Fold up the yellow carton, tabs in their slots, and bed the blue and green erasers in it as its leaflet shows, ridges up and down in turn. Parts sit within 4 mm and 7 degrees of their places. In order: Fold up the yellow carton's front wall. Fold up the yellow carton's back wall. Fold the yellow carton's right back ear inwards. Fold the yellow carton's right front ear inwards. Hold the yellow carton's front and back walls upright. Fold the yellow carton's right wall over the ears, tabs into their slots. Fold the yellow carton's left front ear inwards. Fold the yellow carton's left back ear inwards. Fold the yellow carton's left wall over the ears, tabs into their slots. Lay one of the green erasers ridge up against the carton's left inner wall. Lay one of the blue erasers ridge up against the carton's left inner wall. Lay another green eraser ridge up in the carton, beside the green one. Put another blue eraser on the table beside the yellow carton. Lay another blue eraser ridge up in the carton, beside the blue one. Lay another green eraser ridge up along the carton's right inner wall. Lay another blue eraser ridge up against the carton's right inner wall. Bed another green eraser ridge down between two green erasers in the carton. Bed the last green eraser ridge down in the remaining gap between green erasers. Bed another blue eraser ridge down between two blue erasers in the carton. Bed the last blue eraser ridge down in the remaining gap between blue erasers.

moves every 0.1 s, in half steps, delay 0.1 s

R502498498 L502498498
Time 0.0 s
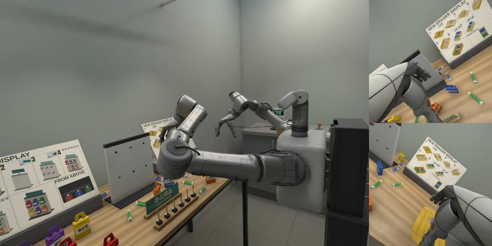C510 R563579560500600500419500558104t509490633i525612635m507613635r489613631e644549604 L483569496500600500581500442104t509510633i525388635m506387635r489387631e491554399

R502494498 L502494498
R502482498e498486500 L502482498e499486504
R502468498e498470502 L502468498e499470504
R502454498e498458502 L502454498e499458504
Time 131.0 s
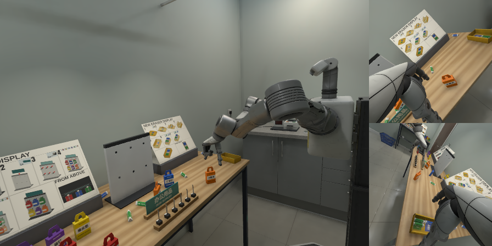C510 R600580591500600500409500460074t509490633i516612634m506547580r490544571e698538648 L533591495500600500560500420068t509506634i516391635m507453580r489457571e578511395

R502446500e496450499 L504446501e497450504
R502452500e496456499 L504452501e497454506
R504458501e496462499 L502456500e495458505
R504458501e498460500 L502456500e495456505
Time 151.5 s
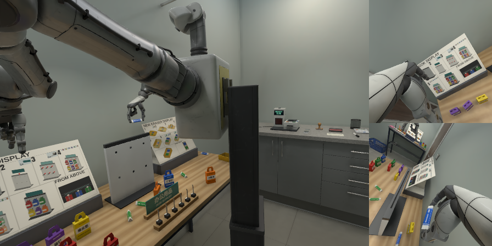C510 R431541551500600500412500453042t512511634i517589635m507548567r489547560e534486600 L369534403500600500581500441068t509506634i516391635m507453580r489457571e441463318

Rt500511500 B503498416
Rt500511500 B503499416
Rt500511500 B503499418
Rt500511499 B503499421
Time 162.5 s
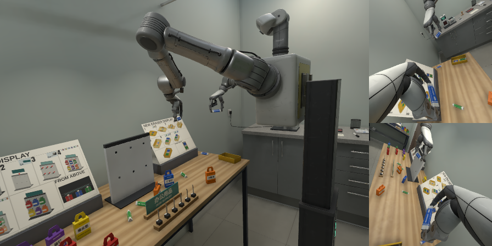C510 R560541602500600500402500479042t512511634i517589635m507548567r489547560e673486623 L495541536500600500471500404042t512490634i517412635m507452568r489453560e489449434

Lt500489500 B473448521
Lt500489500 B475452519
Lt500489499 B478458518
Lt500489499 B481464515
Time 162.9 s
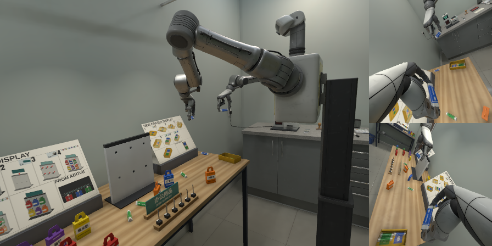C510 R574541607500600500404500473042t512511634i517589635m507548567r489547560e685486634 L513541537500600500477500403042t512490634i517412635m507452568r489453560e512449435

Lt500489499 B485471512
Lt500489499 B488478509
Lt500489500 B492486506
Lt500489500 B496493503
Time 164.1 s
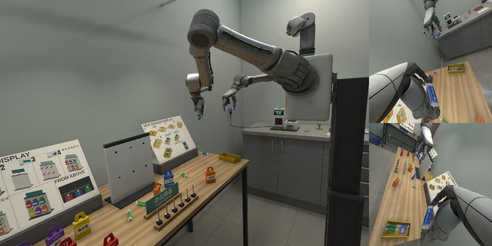C510 R582541610500600500405500469042t512511634i517589635m507548567r489547560e691486640 L523541538500600500481500402042t512490634i517412635m507452568r489453560e524449436

Lt499489500
Lt499489499
Lt499489499
R503504496e494510501 L505504497t499489499e497510504
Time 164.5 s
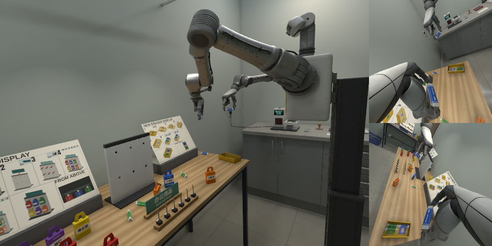C510 R581541610500600500405500469042t512511634i517589635m507548567r489547560e691486640 L523542538500600500481500402042t512490634i517412635m507452568r489453560e524449436

R503514496e494520501 L503514496t499489499e497520504
R502526498e494532501 L502528498t499489499e497532504
R500536498e494540501 L500536498t499489499e497542506
R500544498e494546501 L500546498t499489500e497548506
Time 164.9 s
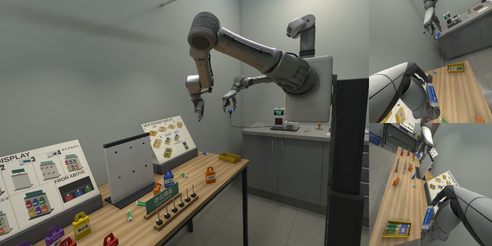C510 R582546610500600500405500469042t512511634i517589635m507548567r489547560e691491640 L523546538500600500481500402042t512490634i517412635m507452568r489453560e524454437

R500552498e494552501 L502552498t499489500e497552508
R502554498e494554501 L503554496t499489500e497554508
R503548496e496552501 L503548496t499489499e497552504
R503544496e494550501 L503546496t499489499e497550504
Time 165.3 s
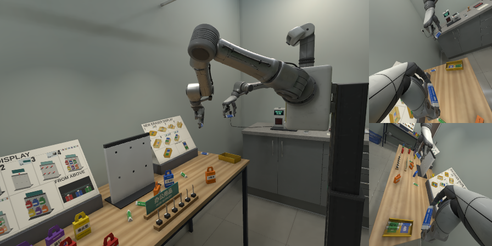C510 R582557610500600499405500469042t512511634i517589635m507548567r489547560e691501640 L523557538500600500481500402042t512490634i517412635m507452568r489453560e523464437

R501540496e494548501 L503542496t499489499e497548504
R500542498e494548501 L503542496t499489499e497548504
R500542498e494548501 L502542498t499489499e497548504
R502542498e496546501 L502542498t499489499e497548504
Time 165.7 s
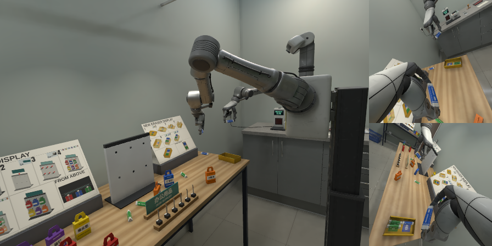C510 R582566610500600500405500469042t512511634i517589635m507548567r489547560e691511640 L523566538500600500481500402042t512490634i517412635m507452568r489453560e523474437

R502540498e496546501 L502542498t499489499e497546506
R503540496e496544501 L503540496t499489500e497544504
R501538496e494544501 L503540496t499489500e497544504
R500536498e494542501 L502536498t499489500e499544504
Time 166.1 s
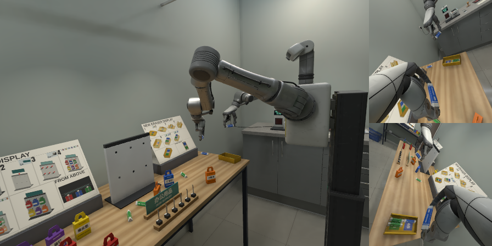C510 R582575610500600500405500469042t512511634i517589635m507548567r489547560e691519640 L523575538500600500481500402042t512490634i517412635m507452568r489453560e523482437

R500538498e494544501 L502540498t499489499e499546504
R502544498e496548501 L502544498t499489499e497548504
R502542498e496546501 L501544496t499489499e497548504
R501542496e496546501 L500542498t499489499e497546504
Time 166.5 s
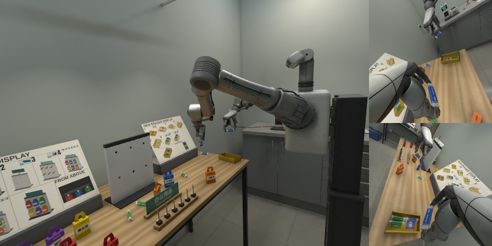C510 R582584610500600500405500469042t512511634i517589635m507548567r489547560e691528640 L523584538500600500481500402042t512490634i517412635m507452568r489453560e523491437

R501540496e494546501 L502540498t499489499e499546504
R501542496e496548501 L502542498t499489499e497548504
R502540498e496546501 L503540496t499489500e498546502
R502536498e496542501 L503538496t499489500e498544502
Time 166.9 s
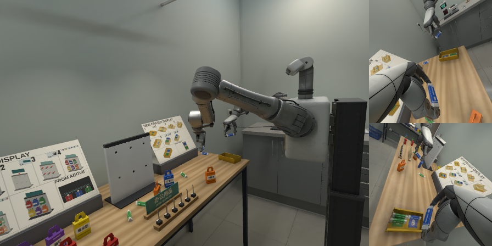C510 R582592610500600500405500469042t512511634i517589635m507548567r489547560e691537640 L523592538500600500481500402042t512490634i517412635m507452568r489453560e523500437

R502528498e496538501 L502530498t499489500e500540502
R500520498e496530501 L502520498t499489499e502534500
R500508498e492520501 L502508498t499489499
Re494508501 Lt499489499
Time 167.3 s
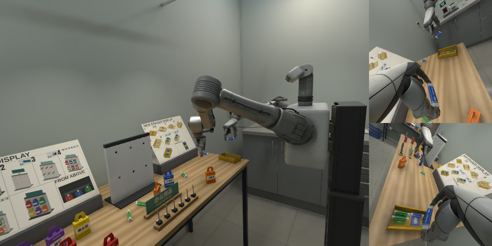C510 R582598610500600500405500469042t512511634i517589635m507548567r489547560e691543640 L523598538500600500481500402042t512490634i517412635m507452568r489453560e524506436

Lt499489499
Lt499489499
Lt499489499
R498498498 Lt499489499
R477488492500516500500 Lt499489500
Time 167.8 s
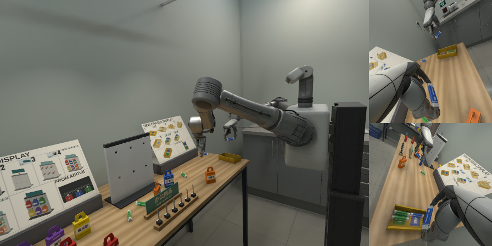C510 R582598610500600500405500469042t512511634i517589635m507548567r489547560e691543640 L523598538500600500481500402042t512490634i517412635m507452568r489453560e524506437

R445476487502534500500 Lt499489500
R418478483502552500500 Lt499489500
R400486480502562500500 Lt499489499
R392494477504566501500 Lt499489499
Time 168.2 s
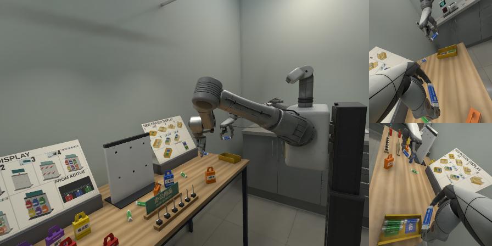C510 R570595608501600500400501495042t512511634i517589635m507548567r489547560e674549642 L523598538500600500481500402042t512490634i517412635m507452568r489453560e524506437

R390498476504568501500 Lt499489499
R393506475504566501500 Lt499489499
R399520476506564501500 L503498496t499489499
R418550481506552501500e379540458 Lt499489499
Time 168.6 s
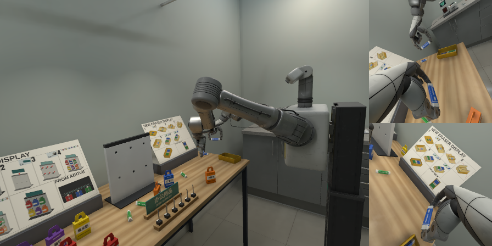C510 R547596604502600500409501541042t512511634i517589635m507548567r489547560e644556637 L523598538500600500481500402042t512490634i517412635m507452568r489453560e524506436

R443580487504536501500e423552465 Lt499489500
R467600493504522503500e456564473 Lt499489500
R480608497502516502500e472570475 Lt499489500
R486606498502512502500e479568476 Lt499489499
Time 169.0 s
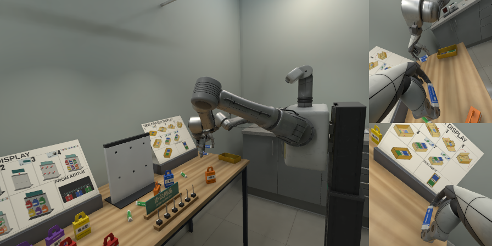C510 R536612601502600502421500562042t512511634i517589635m507548567r489547560e632567630 L523598538500600500481500402042t512490634i517412635m507452568r489453560e524506436

R486598496502510500500e483562477 Lt499489499
R493572495502506500500e489544482 Lt499489499
R498542498 Lt499489499
R502520500 Lt499489499
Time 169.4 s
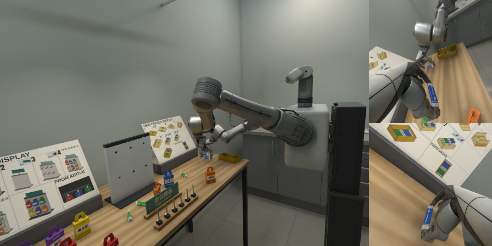C510 R533630600502600502425500566042t512511634i517589635m507548567r489547560e630576627 L523598538500600500481500402042t512490634i517412635m507452568r489453560e524505436

R504516501 Lt499489499
R502516498500500502500 Lt499489499
R502516498 Lt499489500
R502510498 Lt499489500
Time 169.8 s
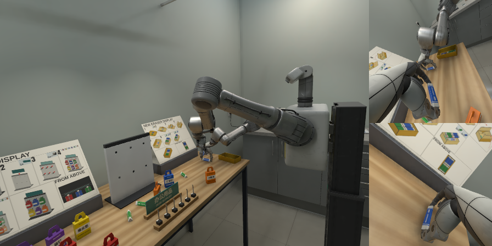C510 R533634600502600502425500566042t512511634i517589635m507548567r489547560e630579626 L523598538500600500481500402042t512490634i517412635m507452568r489453560e524505436

Lt499489500
Lt499489499
Lt499489499
R502498500 Lt499489499
Lt499489499
R500500500 Lt499489499
R500500502 Lt499489499
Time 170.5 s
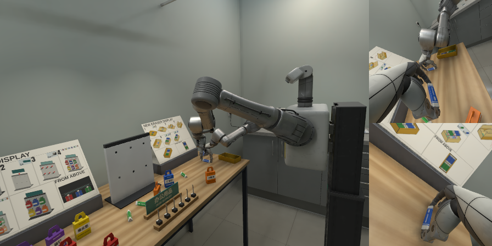C510 R533635601502600502425500566042t512511634i517589635m507548567r489547560e631579626 L523598538500600500481500402042t512490634i517412635m507452568r489453560e524506436

R500500502 Lt499489499
Lt499489500
Lt499489500
Lt499489500
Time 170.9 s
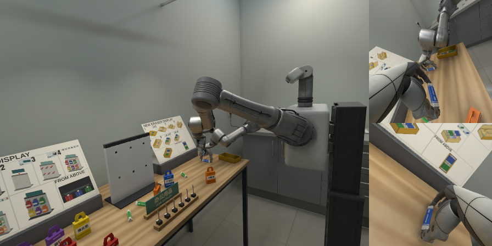C510 R533635601502600502425500566042t512511634i517589635m507548567r489547560e630579626 L523598538500600500481500402042t512490634i517412635m507452568r489453560e524506436

Rt502508500i500493500 Lt499489499
Rt501502500i500498500 Lt499489499
Rt500499500i500501500 Lt499489499
Lt499489499
Ri500501500 Lt499489499
Rt500499500i500501500 Lt499489499
Rt499497500i500503500 Lt499489500
Rt499492500i500510500m500499504r500498504 Lt499489500
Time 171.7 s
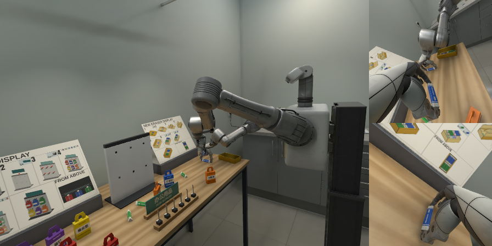C510 R533635601501600502425500566046t512507634i517591635m507548567r489547560e630579626 L523598538500600500481500402042t512490634i517412635m507452568r489453560e524506436

Rt498487500i500515500m500498507r500499505 Lt499489500
Rt498491499i500515499m500498508r500499506 Lt499489499
Rt500497499i500507499m500500507r500499506 Lt499489499
Rt500502500i500499500m500501505r500499505 Lt499489499
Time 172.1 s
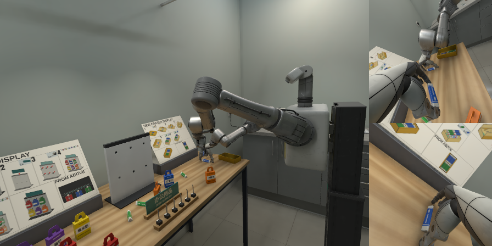C510 R533635601502600502425500566064t510497634i516608635m507546576r489545567e630579626 L523598538500600500481500402042t512490634i517412635m507452568r489453560e524506436

Ri500496501m500501504r500498504 Lt499489499
Rt500501500 Lt499489499
Lt499489499
Ri500499500 Lt499489499
Lt499489500
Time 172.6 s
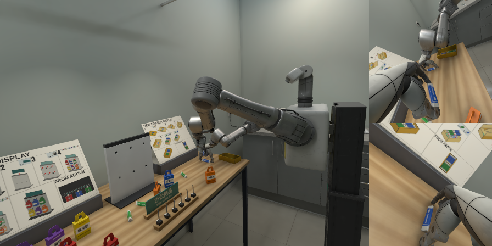C510 R533635601502600502425500566061t510498634i516604636m507547580r489543571e630579626 L523598538500600500481500402042t512490634i517412635m507452568r489453560e524505436

R502496498 Lt499489500
R502490498 Lt499489500
R502470500 Lt499489499
R504450501 Lt499489499
R510432504 Lt499489499
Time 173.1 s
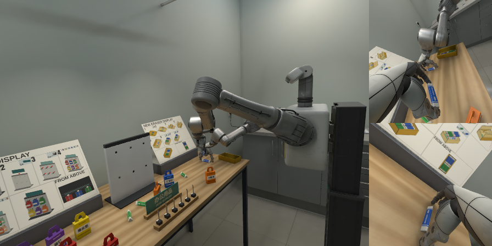C510 R533631601501600502425500566061t510498634i516603636m507547580r489543571e630577627 L523598538500600500481500402042t512490634i517412635m507452568r489453560e524506436

R521418509500496500500e513450520 Lt499489499
R543402521498492502500e541436535 Lt499489499
R568394531496486501500 L509496506500498500500t499489499
R594412546490482496500 L527486531498488500500t499489499
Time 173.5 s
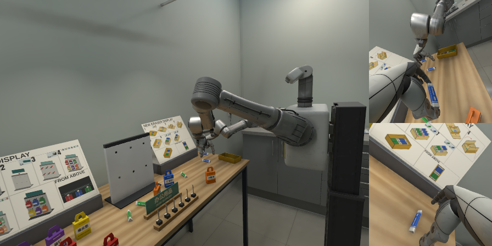C510 R539614604500600501423499564061t510498634i516604636m507547580r489543571e639565634 L523598538500600500481500402042t512490634i517412635m507452568r489453560e524506437

R610438558485478490500 L549476559494476497500t499489500
R619468566482476485500 L570478584491466494500t499489500e500492585
R623488566482474483500 L579488598491460494500t499489500
R625498565484474487500 L580496604493456493500t499489499
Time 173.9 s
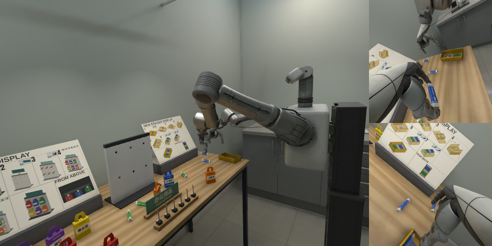C510 R561603616507599493414510550061t510498634i516604635m507547580r489543571e666554641 L534595551504600495499495400042t512490634i517412635m507452568r489453560e525502453

R628500563485474495500e651446496 L582496606493454493500t499489499
R632498564491474507500e659440481 L586498605493454493500t499489499e525510634
R635496564495476515500 L588498605493454495500t499489499e540502640
R637496565500476526500 L586496607493454495500t499489499e554498640
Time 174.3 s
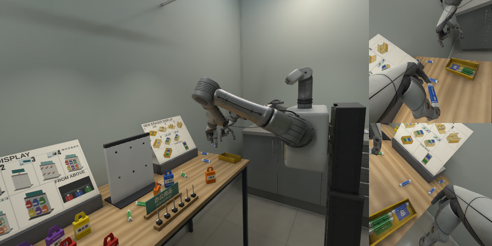C510 R586603629510599488406513532061t510498634i516604635m507547580r489543571e699542638 L550595573511599491530488405042t512490634i517412635m507452568r489453560e529503479

R634502560501478531500 L583504600493456493500t499489499e567506634
R619502554501480529500 L571514586495462495500t499489499
R604504549502482525500 L556532570495468495500t498489500
R594510547501484520500 L543552558495472495500t498489500
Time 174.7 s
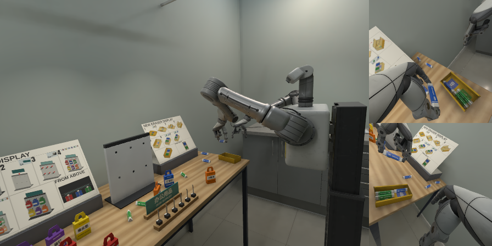C510 R611604642492599488402494517061t510498634i516604635m507547580r489543571e723524625 L566597594518598490555481419042t512490634i517412635m507452568r489453560e541506503

R588516545500486514500 L537576548496478497500t498489500e540558579
R570516533497488508500 L530592537498484500500t499489499e534566568
R538508516498492502500 L525594530498486500500t499489499e527572557
L519574519500490498500t499489499e520560542
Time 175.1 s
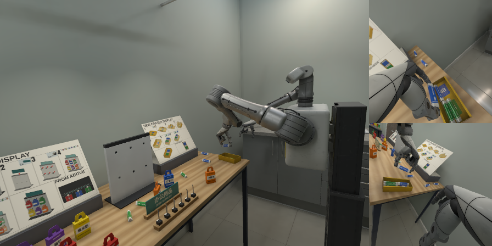C510 R627607650483598487402484508061t510498634i516604635m507547580r489543571e727519620 L573613604522597489566477428042t512490634i517412635m507452568r489453560e548519517

L509540508t498489499
L502510498502498500500t498489499
L499498496t498489499
Lt498489499
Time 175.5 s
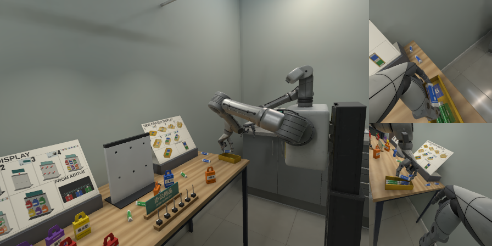C510 R627607650484598486401485507061t510498634i516604635m507547580r489543571e727519620 L575620606523597490568477431042t512490634i517412635m507452568r489453560e549522520

Lt498489499
Lt498489499
R499498496 L497498493t498489500
L497498493t498489500
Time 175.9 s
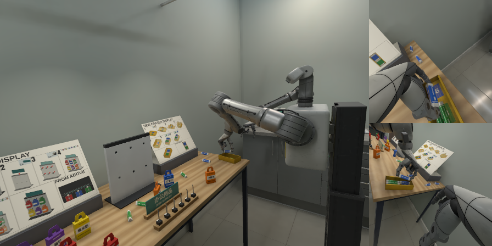C510 R627607650485598486401485507061t510498634i516604635m507547580r489543571e727519620 L575620606522597490568477431042t512490634i517412635m507452568r489453560e549522520

Lt498489499
Lt498489499
Lt498489499
L500500498t498489499
L502518498t498489499
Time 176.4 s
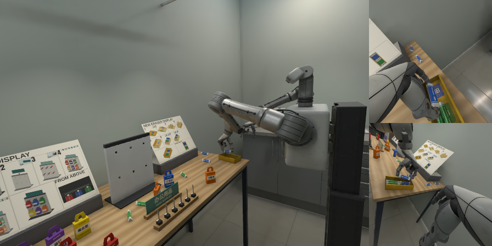C510 R627607650485598486401485507061t510498634i516604635m507547580r489543571e727519620 L575620606523597490568477431042t512490634i517412635m507452568r489453560e549522520

L504538499t498489499
L504544499t498489499
L502536498t498489499
L503524496t498489500
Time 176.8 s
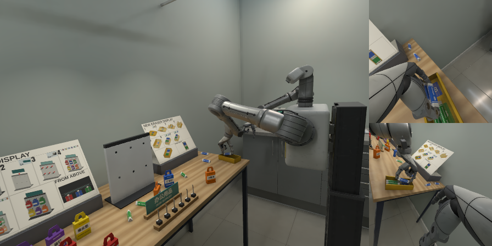C510 R627607650485598486401485507061t510498634i516604635m507547580r489543571e727519620 L575628606523597490568477431042t512490634i517412635m507452568r489453560e549529521

L501514496t498489500
Lt498489499
L500500498t498489499
Lt498489499
